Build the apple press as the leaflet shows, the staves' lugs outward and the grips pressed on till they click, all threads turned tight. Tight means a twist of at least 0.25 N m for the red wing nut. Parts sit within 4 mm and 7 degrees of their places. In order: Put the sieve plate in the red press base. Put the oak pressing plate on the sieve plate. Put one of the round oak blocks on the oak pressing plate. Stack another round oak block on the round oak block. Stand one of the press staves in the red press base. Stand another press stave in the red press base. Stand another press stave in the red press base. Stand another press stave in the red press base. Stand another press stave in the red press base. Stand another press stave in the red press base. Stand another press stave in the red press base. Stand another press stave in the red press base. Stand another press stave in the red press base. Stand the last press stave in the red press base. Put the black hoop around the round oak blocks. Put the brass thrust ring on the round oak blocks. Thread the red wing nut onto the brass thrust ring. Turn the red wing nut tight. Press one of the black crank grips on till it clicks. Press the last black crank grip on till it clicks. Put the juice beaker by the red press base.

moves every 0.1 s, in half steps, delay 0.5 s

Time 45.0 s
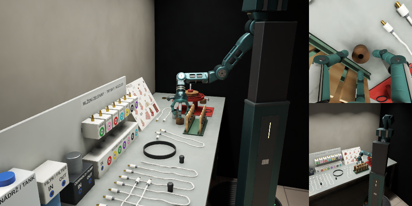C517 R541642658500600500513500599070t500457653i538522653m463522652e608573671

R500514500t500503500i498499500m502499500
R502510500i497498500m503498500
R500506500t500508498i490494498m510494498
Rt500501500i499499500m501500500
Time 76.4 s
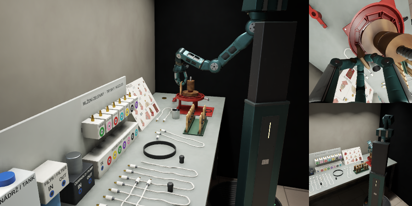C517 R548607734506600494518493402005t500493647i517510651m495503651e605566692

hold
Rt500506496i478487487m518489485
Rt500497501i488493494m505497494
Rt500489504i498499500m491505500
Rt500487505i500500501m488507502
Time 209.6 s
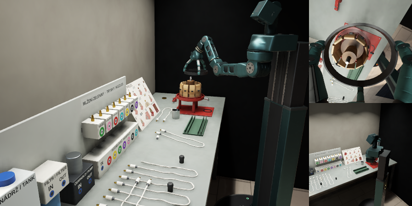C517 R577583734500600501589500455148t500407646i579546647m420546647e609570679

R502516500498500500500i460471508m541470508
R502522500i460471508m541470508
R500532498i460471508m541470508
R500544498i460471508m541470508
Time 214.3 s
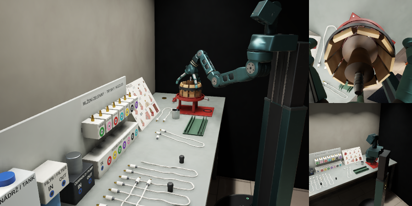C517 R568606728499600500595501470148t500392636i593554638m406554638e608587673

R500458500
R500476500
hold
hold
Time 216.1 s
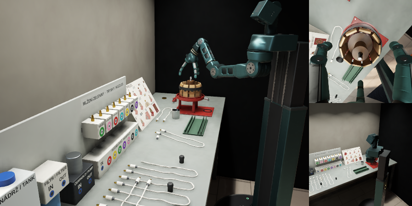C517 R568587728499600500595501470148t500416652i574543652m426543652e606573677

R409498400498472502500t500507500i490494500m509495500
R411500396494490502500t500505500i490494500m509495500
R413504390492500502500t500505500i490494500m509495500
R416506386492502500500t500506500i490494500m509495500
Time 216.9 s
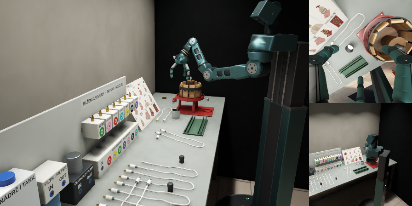C517 R543586701497600500600503505114t500433653i555532653m444532653e588578664

R440506373496486500500t500508500i490494489m510494493
R444506371498482500500t500508500i490494485m510494488
R451506366498478500500t500511496i496498494m509495486
R455506364500476500500t500512491i497498494m504498493
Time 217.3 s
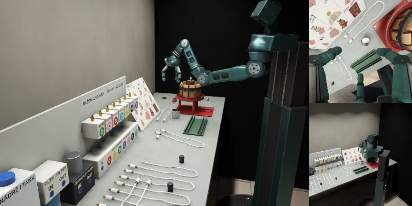C517 R526587676497600496600503505091t500441653i543525653m454526653e576582651

R463504364500476500500t500512489m503498495
R471502361500474500500t500509490
R479500361498474502500t500504495
R485500359498474502500t500502496m500500499
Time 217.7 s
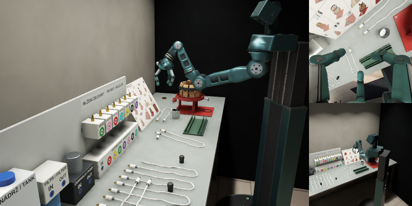C517 R514589650498600493599503516064t500451653i530517640m468519644e568584636

R491500358500474502500t500502498i498499499m502499499
R499500358500474500500t500505500i492495496m508495496
R507498357500476500500t500500499i501500500m499500500
R513496359500476500500t500499498i502501501
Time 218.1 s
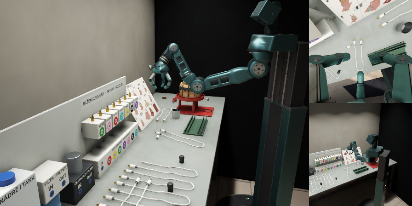C517 R507589621500600493594503533049t500466640i528516637m472516637e562585619

R519494359500476502500t500498498
R527494361502478502500
R535492362502478502500
R541490364502480502500
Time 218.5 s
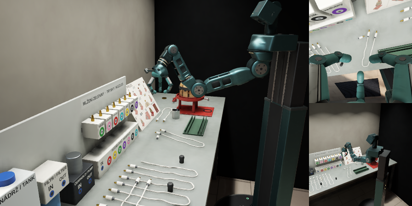C517 R506589592500600494587503550041t500469639i524514635m476514635e560585601

R548490366502480502500
R552490369502480502500
R558488373504478500500
R564486375504476500500
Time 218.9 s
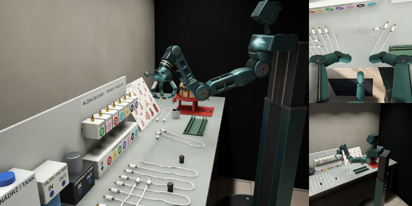C517 R510588563500600495577503564048t500467637i527516636m472516636e562585582

R570486378504474500500
R574486380504472502500
R575486386502470500500
R573486390500470500500
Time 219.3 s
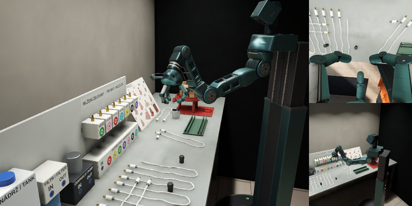C517 R520586536500600497567503574048t500467636i527516636m472516636e567583564

R565486405498472500500
R554488423498476500500
R532494456498484498500
R511498485
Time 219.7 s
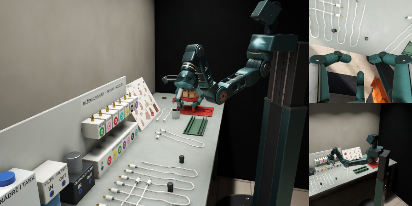C517 R535584511499600501552500586048t500467636i528516636m472516636e576578548

R500500500
hold
hold
B499500496
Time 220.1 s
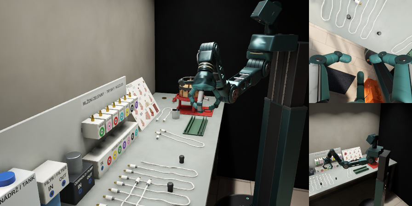C517 R547581493500600501535500594048t500467636i528516636m472516636e583574539

B497500490
B494500481
B491500473
R500498504 B489500465
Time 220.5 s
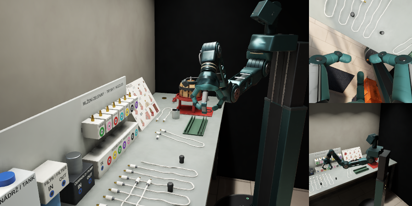C517 R548581492500600500534500594048t500467636i528516636m472516636e583574539

R500498504 B486501458
B484501451
B482501446
R500498502 B481501440
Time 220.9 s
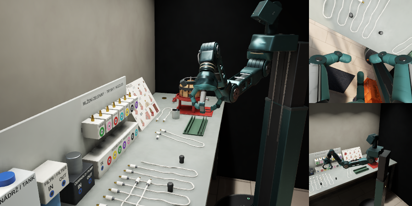C517 R545581496500600500537500593048t500467636i528516636m472516636e582574543

B479501434
R501500502500502500500 B477502428
R501500502 B475502424
B474502420
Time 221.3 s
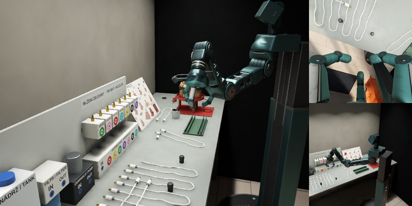C517 R538581512500600500548500588048t500467636i528516636m472516636e581574555

B473502419
B472502415
B471502413
R500500500 B471502411
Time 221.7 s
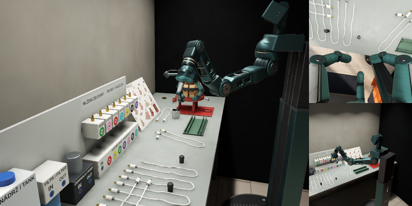C517 R532581539500600500565500576048t500467636i528516636m472516636e582574574

B471503411
B472503411
B472503414
B472502417
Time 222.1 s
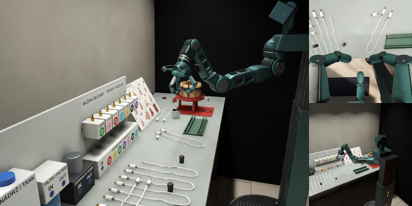C517 R531581572500600500581500559048t500467636i528516636m472516636e588574594

B473502418
B474502420
B475502423
B476502429
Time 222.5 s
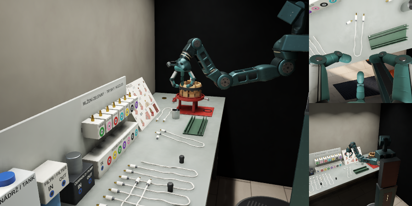C517 R539581607500600500593500536048t500467636i528516636m472516636e599574614

B478502433
R499500497 B480502439
B483502445
B485501452
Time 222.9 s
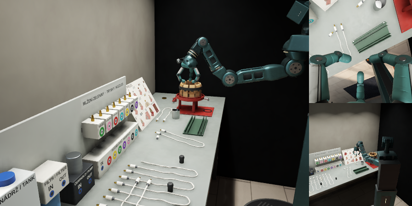C517 R554581635500600500599500513048t500467636i528516636m472516636e614574628

B487501459
R498500500 B488501465
R498500498 B491501472
B494501480
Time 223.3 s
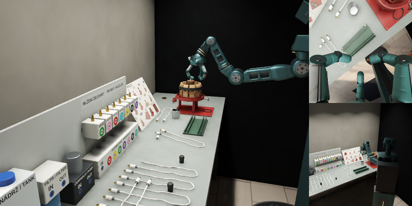C517 R571581655500600500600500494048t500467636i528516636m472516636e628574637

B497501488
R496502500
B505501498
B512501499
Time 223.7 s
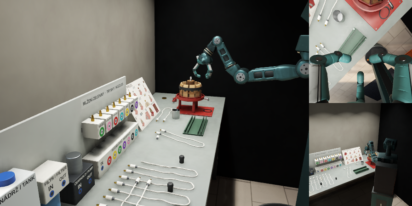C517 R582581666500600500599500483048t500467636i528516636m472516636e636574640

R500500502500498500500 B521501498
B529501496
B537500494
B543500492
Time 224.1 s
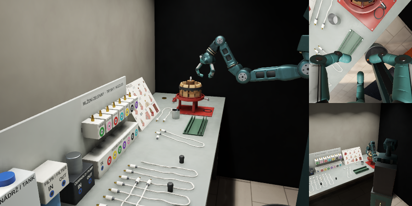C517 R585581668500600500598500480048t500467636i528516636m472516636e637574641

B549500493
B556500495
B561499494
B566499494
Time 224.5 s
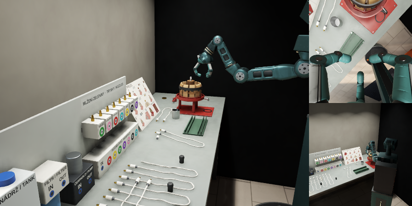C517 R581581675500600500598500482048t500467636i528516636m472516636e633574651

B569499496
B573499498
B574499497
B576499497
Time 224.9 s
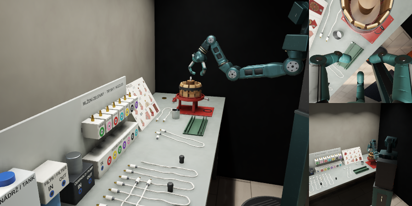C517 R574581695500600500598500482048t500467636i528516636m472516636e625574672

B576499498
B576499499
B574499500
B572499501
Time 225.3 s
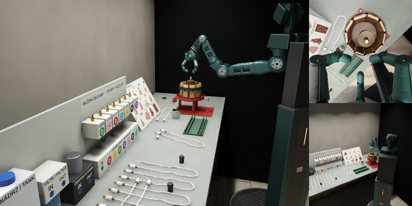C517 R564581723500600500598500481048t500467636i528516636m472516636e615574700

B568499501
B564499502
B559500502
B555500502
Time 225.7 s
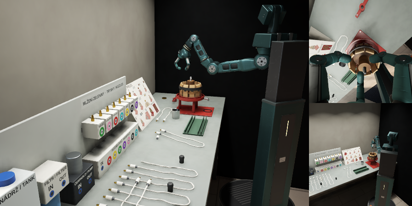C517 R554581754500600500598500481048t500467636i528516636m472516636e605574730

B549500501
B542500500
B534500500
B526500500
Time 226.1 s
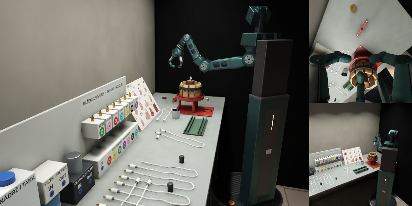C517 R545581780500600500598500480048t500467636i528516636m472516636e596574755

B518500500
B510500500
hold
hold
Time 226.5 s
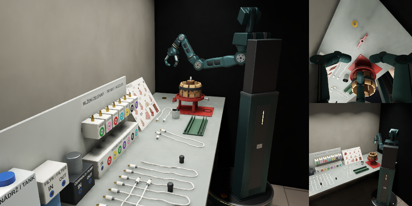C517 R538581798500600499598500481048t500467636i528516636m472516636e590574772

hold
hold
hold
R493532509
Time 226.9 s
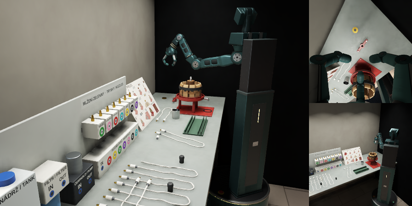C517 R536581804500600499598500481048t500467636i528516636m472516636e588574777

R488562515500502500500
R484594519500504498500
R480608522500504500500
R477622526500504500500
